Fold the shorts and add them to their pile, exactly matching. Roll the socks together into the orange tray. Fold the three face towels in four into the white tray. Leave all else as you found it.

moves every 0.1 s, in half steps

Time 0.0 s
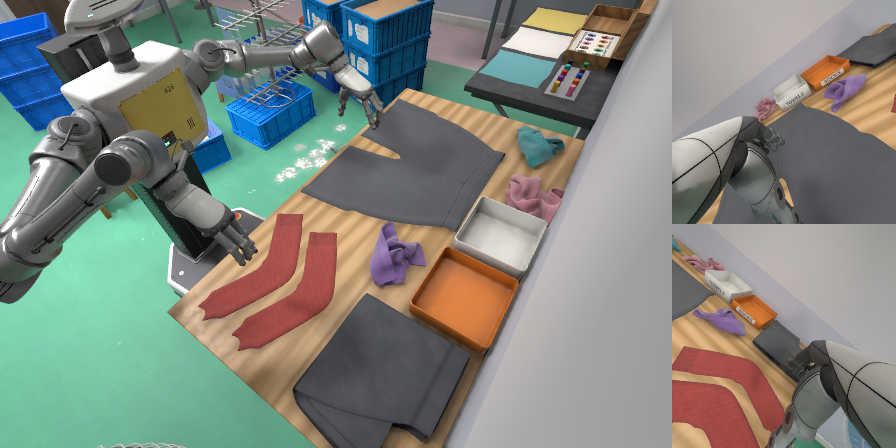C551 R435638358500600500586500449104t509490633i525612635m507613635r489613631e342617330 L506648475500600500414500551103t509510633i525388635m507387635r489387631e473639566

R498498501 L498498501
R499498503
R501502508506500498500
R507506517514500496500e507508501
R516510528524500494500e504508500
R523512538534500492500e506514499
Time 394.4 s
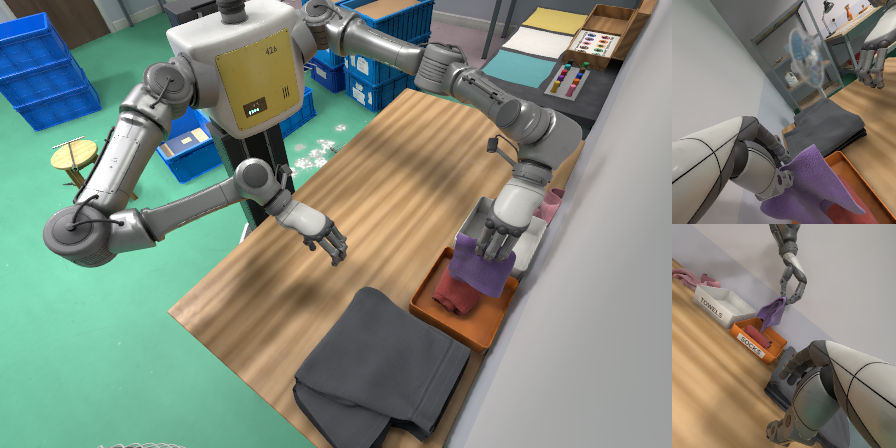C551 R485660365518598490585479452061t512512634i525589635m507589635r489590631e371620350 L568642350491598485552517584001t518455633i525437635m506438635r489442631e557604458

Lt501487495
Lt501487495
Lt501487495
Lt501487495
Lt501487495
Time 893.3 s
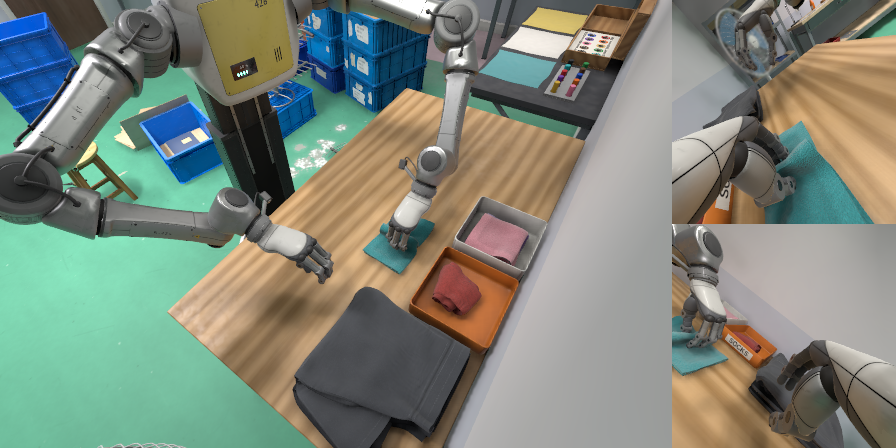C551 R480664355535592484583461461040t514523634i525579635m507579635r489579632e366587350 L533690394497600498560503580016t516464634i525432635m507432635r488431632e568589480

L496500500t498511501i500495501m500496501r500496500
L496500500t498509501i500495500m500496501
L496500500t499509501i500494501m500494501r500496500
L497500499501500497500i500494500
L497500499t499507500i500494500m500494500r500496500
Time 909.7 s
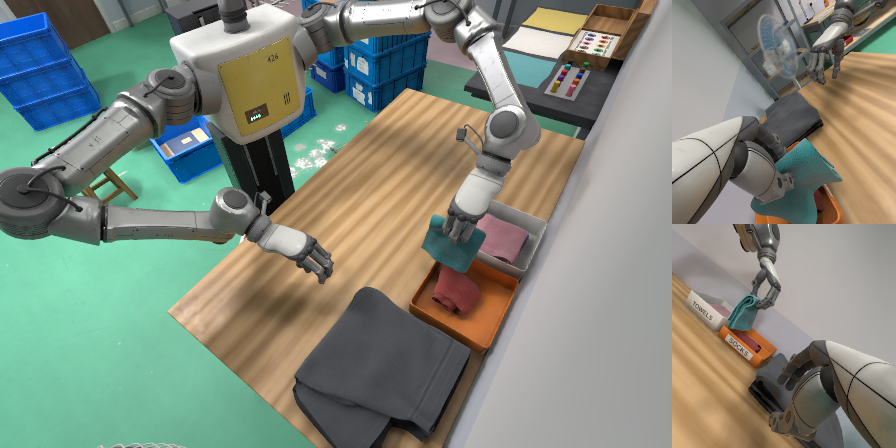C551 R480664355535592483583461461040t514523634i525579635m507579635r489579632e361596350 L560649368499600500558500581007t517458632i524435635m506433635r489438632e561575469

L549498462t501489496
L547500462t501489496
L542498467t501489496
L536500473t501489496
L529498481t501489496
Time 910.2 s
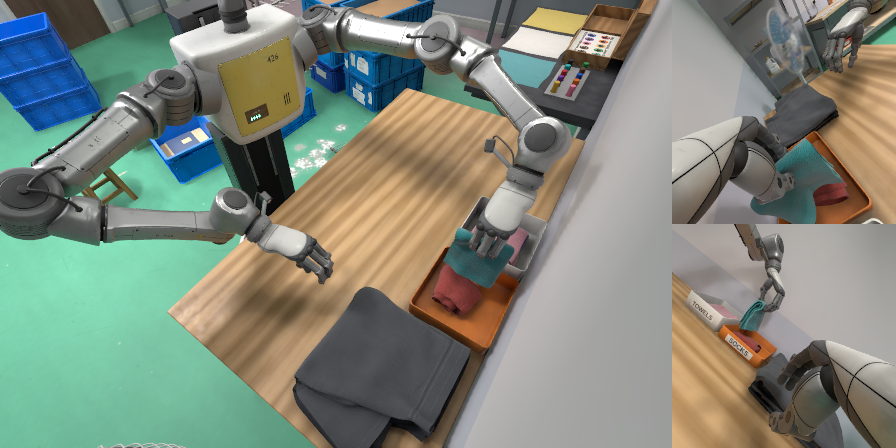C551 R480664354535592484583461461040t514523634i525579635m507579635r489579632e361596350 L571649358499600500558500581007t517458632i524435635m506433635r489438632e555588457

L521500489t501489496
L516508502496500500500t501489496
L517520514493500503500t501489496
L523530527490498507500t501489496
L525536533486500508500t501489496
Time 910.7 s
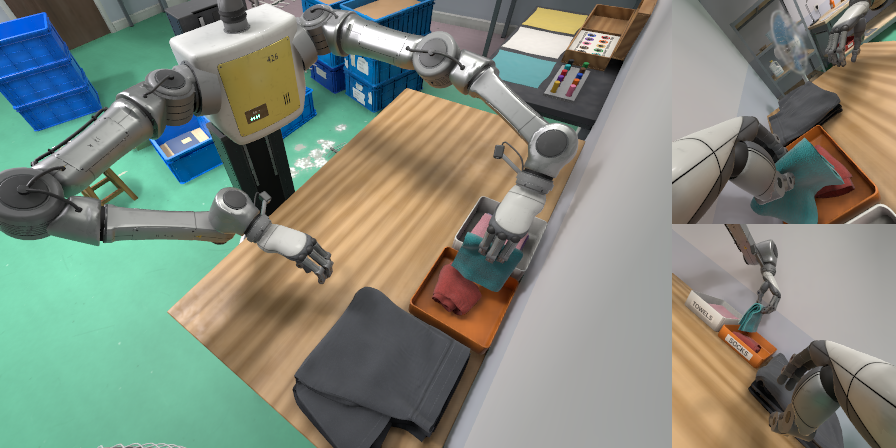C551 R480664355535592484583461461040t514523634i525579635m507579635r489579632e361596350 L576654359496600495558506582007t517458632i524435635m506433635r489438632e555596455

L526538539486500508500t500489496
L523534538489500509500t500489496
L520528535491500508500t500489496
L520522535490500507500t500489496
L521518534492500506500t500489496
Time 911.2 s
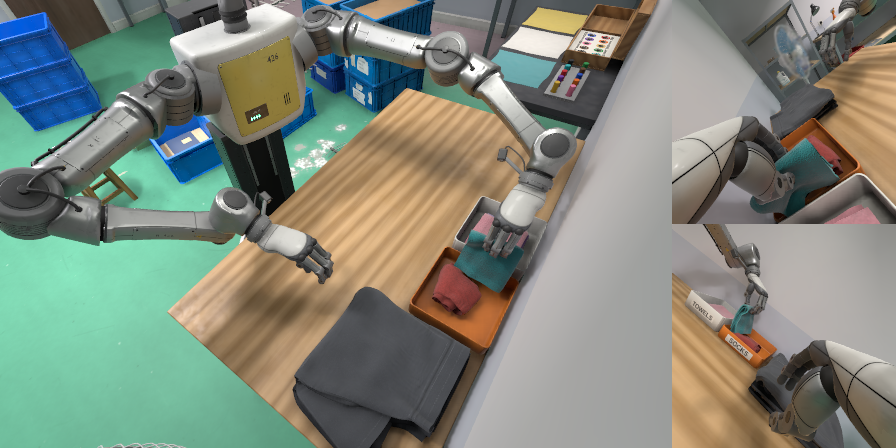C551 R480664354535592484583461461040t514523634i525579635m507579635r489579632e361596350 L582662366490598486557517580007t517457632i524435635m506433635r489438632e563601466

L522516536492500506500t500489496
L520516535492500506500t500489496
L520514535493500505500t500489496
L517512534494500507500t500489496
L518508531493500505500t500489496
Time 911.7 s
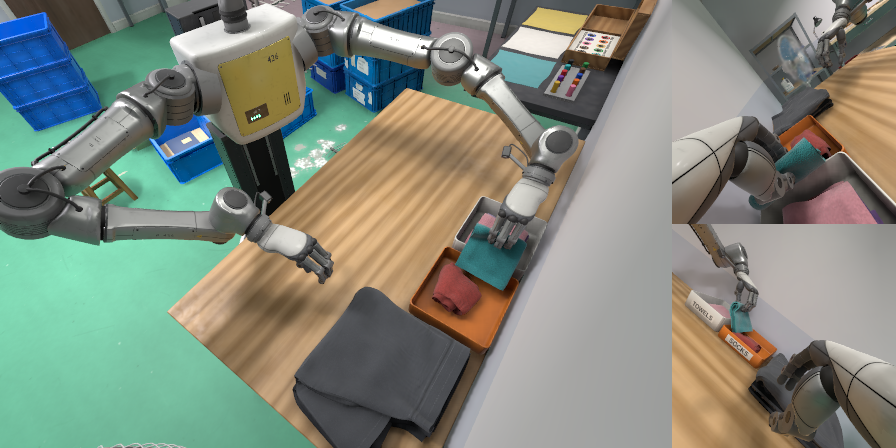C551 R480664355535592484583461461040t514523634i525579635m507579635r489579632e361596350 L588666375485596479556526579007t517457632i524435635m506433635r489438632e567606474

L518508531495500504500t500489496
L518506531495500504500t500489496
L515506530495500504500t500489496
L515508529494500502500t500489496
L516506526496500502500t500489496
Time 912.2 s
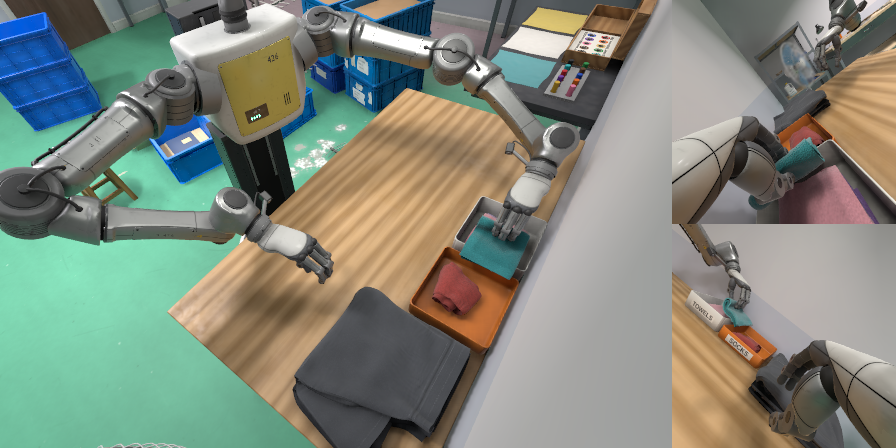C551 R480664355535592484583461461040t514523634i525579635m507579635r489579632e361596350 L593668382482595474555531577007t517457632i524435635m506433635r489438632e570609480

L513508525497500503500t500489496
L512510523497500503500t500489496
L512510523t500489496
L511508521498500501500t500489496
L509508520t500489496
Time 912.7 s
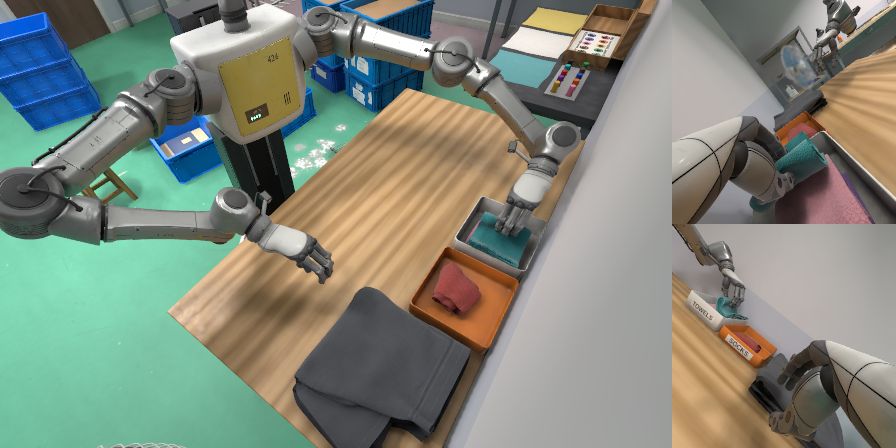C551 R480664355535592484583461461040t514523634i525579635m507579635r489579632e361596350 L596671387480594472555534577007t517457632i524435635m506433635r489438632e571612483

L508508518t500489496
L507508517t500489496
L506508515t500489496
L506510513t500489496
L503510512t500489496
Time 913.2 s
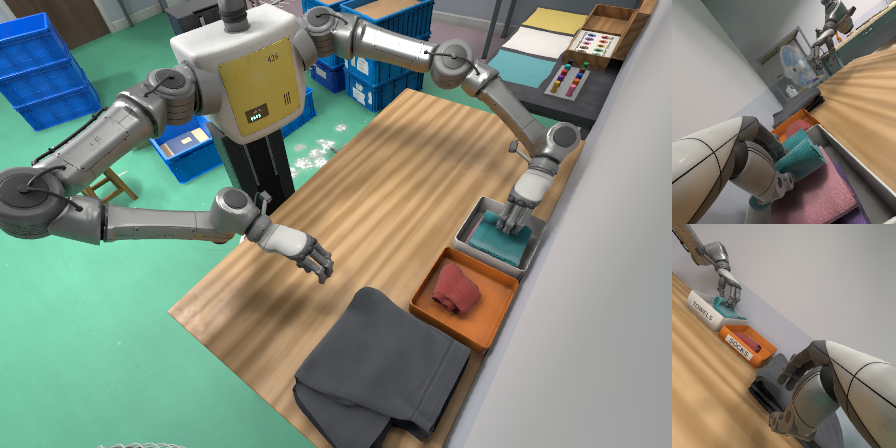C551 R480664355535592483583461461040t514523634i525579635m507579635r489579632e361596350 L599674390480594472555534577007t517457632i524435635m506433635r489438632e571615484

L503510512t500489496
L504508514t500489496
L504508514503500497500t500489496
L503506512505500496500t500489496
L501502508t500489496
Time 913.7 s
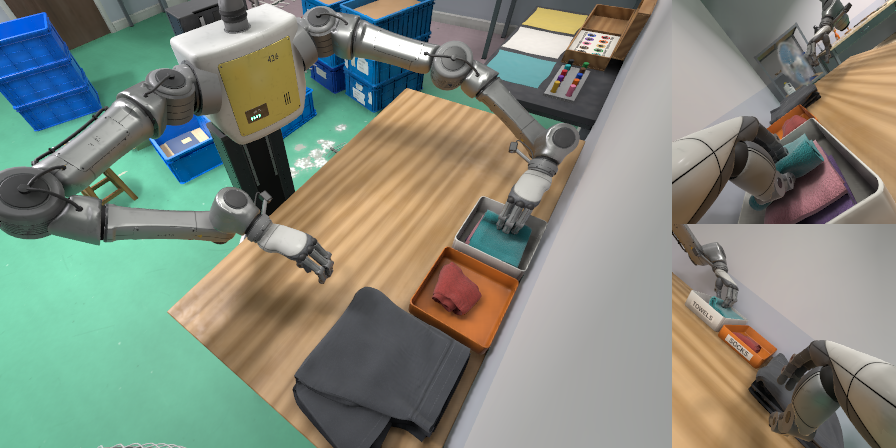C551 R480664355535592483583461461040t514523634i525579635m507579635r489579632e361596350 L600676392482595474555532577007t517458632i524435635m506433635r489438632e571616485

L500500504t500489496
Lt500489496
Lt500489496
Lt500489496
Lt500489496
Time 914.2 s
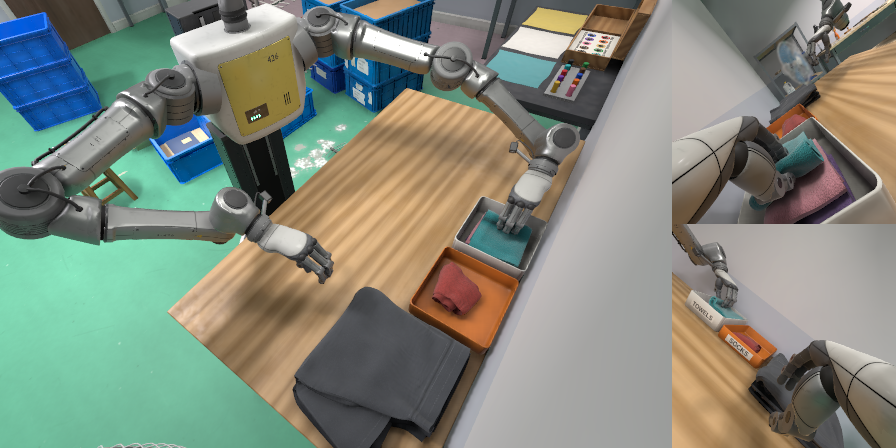C551 R480664355535592483583461461040t514523634i525579635m507579635r489579632e361596350 L600677393482595474555531577007t517458632i524435635m506433635r489438632e571616485

L497498503t500489496
L495498504t500489496
Lt500489496
Lt500489496
Lt500489496
Lt500489496
Lt500489496
L496496506496500502500t500489496
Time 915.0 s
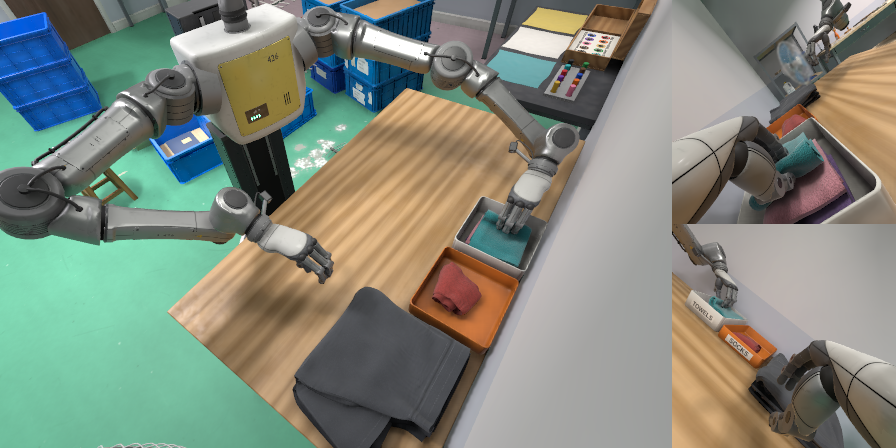C551 R480664355535592484583461461040t514523634i525579635m507579635r489579632e361596350 L600677393482595474555531577007t517458632i524435635m506433635r489438632e571616485

L498496510492500506500t500489496e497510503
L499496513485498511500t500489496
L500496515480500515500t500489496
L500496515479500516500t500489496
L499496513480500513500t500489496
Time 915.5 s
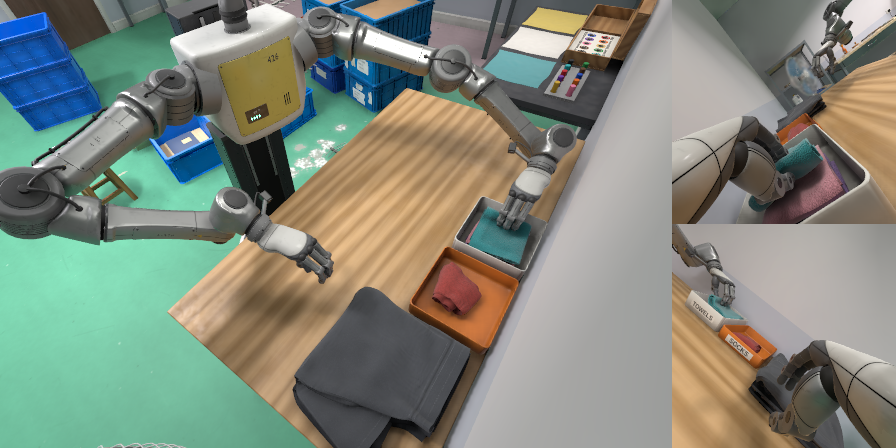C551 R480664355535592484583461461040t514523634i525579635m507579635r489579632e361596350 L600676395473589462551547572007t517457632i524435635m506433635r489438632e571620488

L498498512483500512500t500489497
L498498512485500511500t500490497
L497496508490500507500t500493498i500507498m500504498r500499500
Lt499502500i500502499m500502499r500496500
Lt498509501i500499500m500500499r500494499
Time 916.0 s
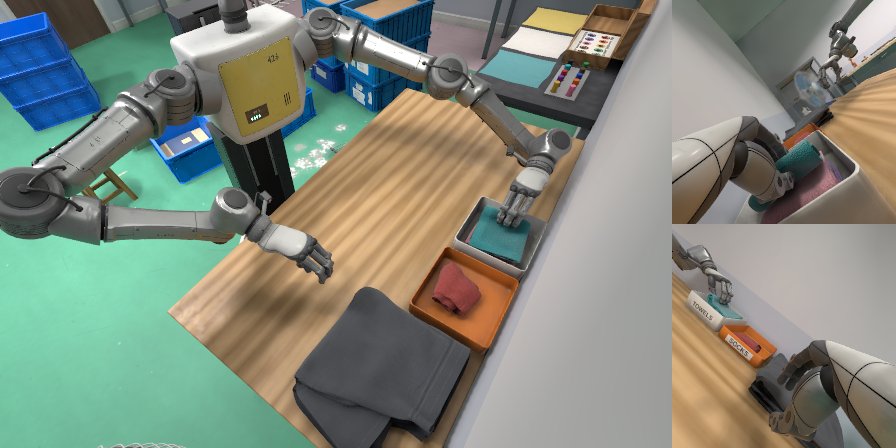C551 R480664355535592484583461461040t514523634i525579635m507579635r489579632e361596350 L601675396467582453547557567007t517457633i525434635m506432636r489437632e570626489

Lt498510502i500498501m500499500
Lt499508501
Lt499505501i500499500
Lt500501500
Lt500499500
hold
Lt500500499i500499500m500499500r500498500
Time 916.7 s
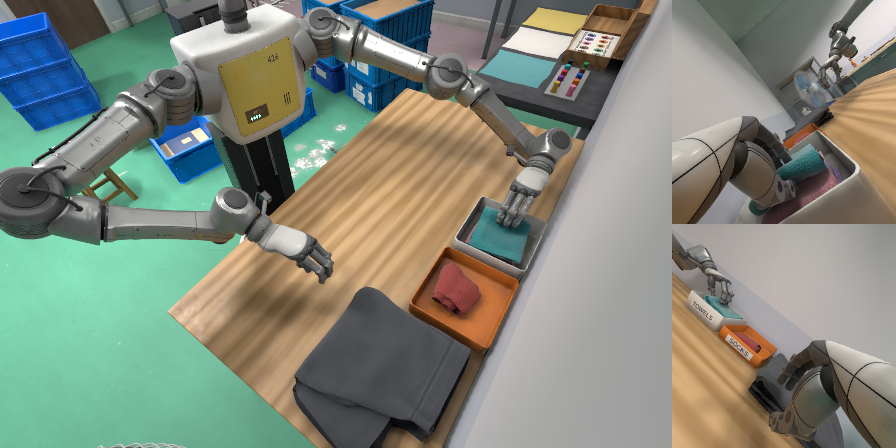C551 R480664355535592483583461461040t514523634i525579635m507579635r489579632e361596350 L601675396467582453547557567020t516468634i525432635m506432635r489432631e570626489

L496496502t500501500i500498500m500498500r500497500
L494496501i500499500m500499500r500498500
L493494499t499503500i500497500m500497500r500497500
L493494499t500501500i500499500m500499500r500499500
L494494501t499504500i500496500m500496500r500496500
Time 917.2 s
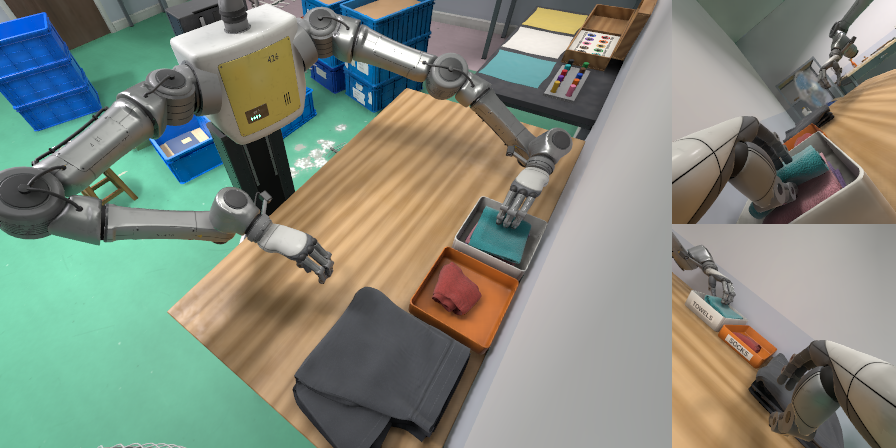C551 R480664355535592483583461461040t514523634i525579635m507579635r489579632e361596350 L600675395467582453548557567025t515470634i525429635m506429635r489428631e570625489

L494494501
L497492503i500497500m500497500
L501490506
L502486510502500499500
L503484512
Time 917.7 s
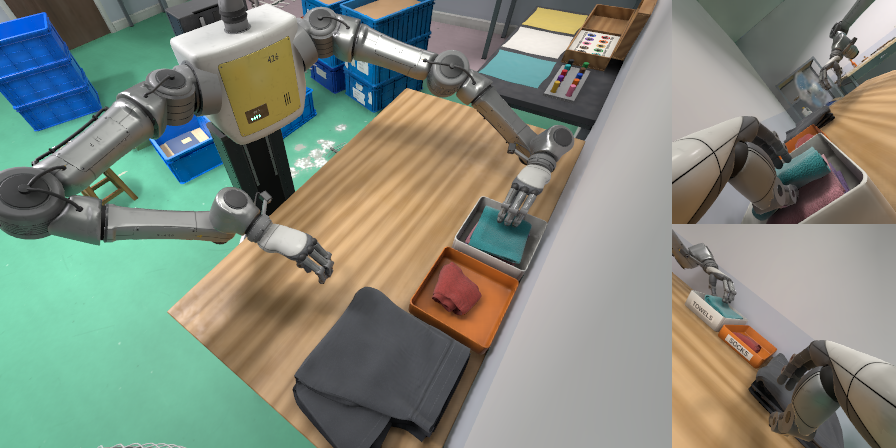C551 R480664355535592484583461461040t514523634i525579635m507579635r489579632e361596350 L601673396467582453548557567031t515473634i525425635m506425636r489425631e571624490

L504482514502500499500
L505480515502500499500
L505478517504500498500
L505476517503500497500
L503472516505498496500
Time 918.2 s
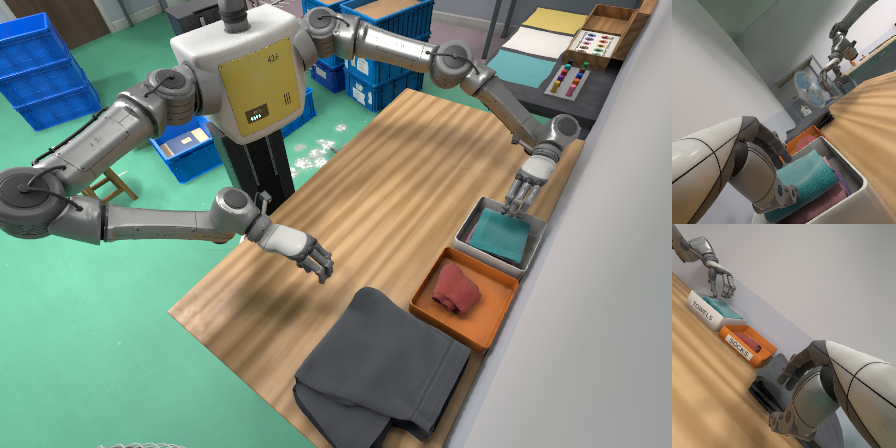C551 R480664355535592484583461461040t514523634i525579635m507579635r489579632e361596350 L603668399469584455549554568031t515473634i525425635m506425636r489425631e573619493

L502466519508498494500r500499500
L498460520512496493500t500501500i500499500m500499500
L495456524515494489500
L494454527517492488500
L493456529517492488500t500501500
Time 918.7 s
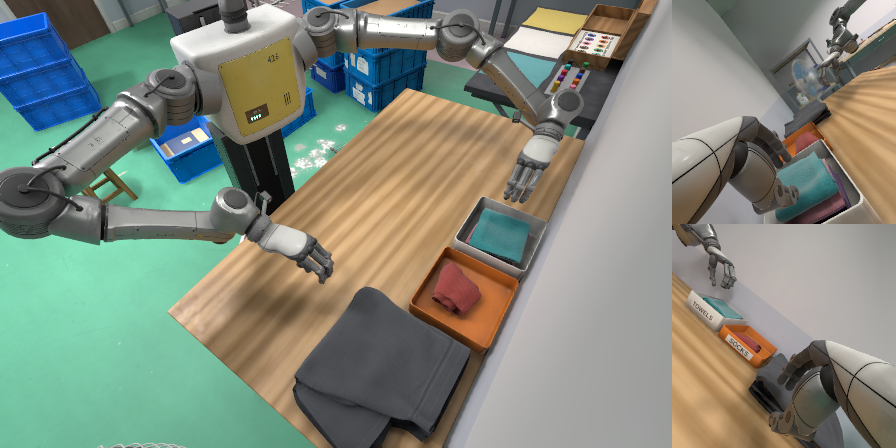C551 R480664355535592483583461461040t514523634i525579635m507579635r489579632e361596350 L603658405478591465549541577033t515474634i525425635m506424636r489424631e577605504

L491460530514492492500i500499500r500499500
L487464532512490493500m500499500
L483466536511490495500t500501500e499444542
L478466540511488495500e498446545
L477466543511488495500t500501500i500499500m500499500r500499500e494452551
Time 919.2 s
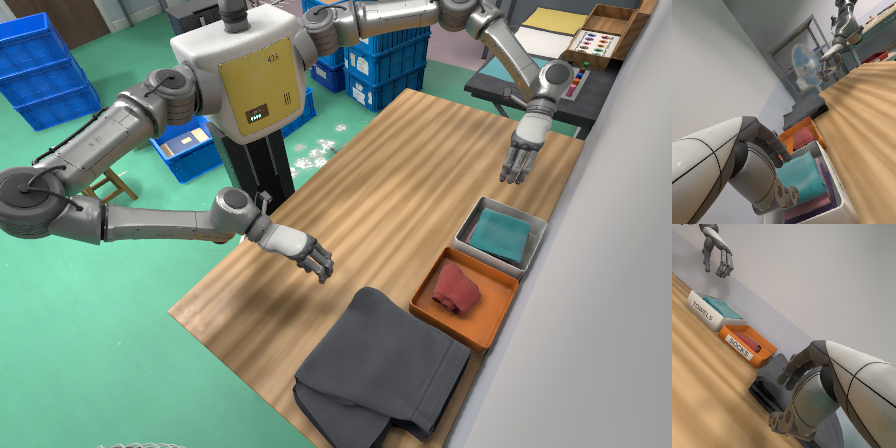C551 R480664355535592484583461461040t514523634i525579635m507579635r489579632e361596350 L600650414487596474543529586035t514475634i525424635m506423636r489423631e577589517

L474468546509486496500e492454551
L473470544509486496500t500501500e489456550
L473472544509488496500
L474474542509488496500t500501500i500499500m500499500r500499500
L476478536508490499500
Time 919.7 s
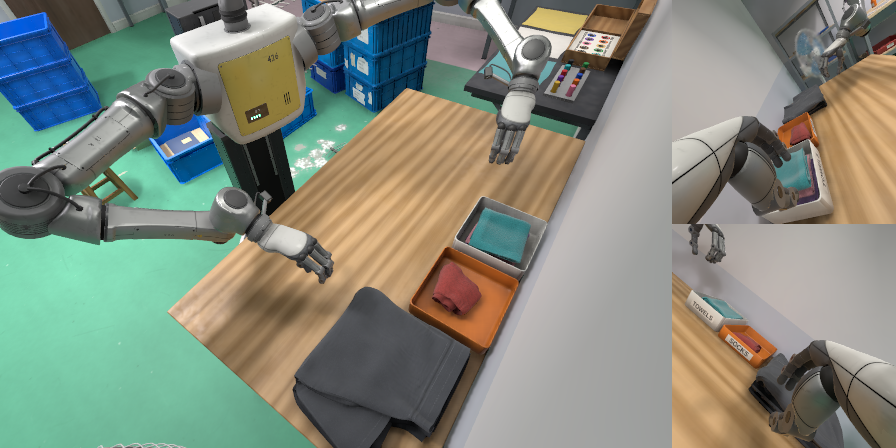C551 R480664355535592483583461461040t514523634i525579635m507579635r489579632e361596350 L594643425494598480533521592037t514476634i525422635m506422636r489422631e574578532

L480480530506492499500t500501500i500499500m500499500
L484484524504494498500
L489490516502496499500t500501500
hold
hold
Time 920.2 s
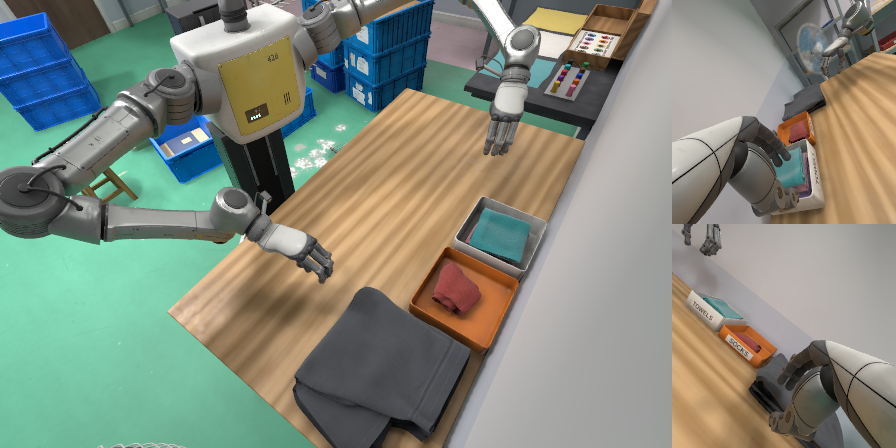C551 R480664355535592483583461461040t514523634i525579635m507579635r489579632e361596350 L591641430495598483529518594039t514477634i525422635m506422636r489421631e572574538

hold
hold
hold
L498496501
L500496500502500499500
hold
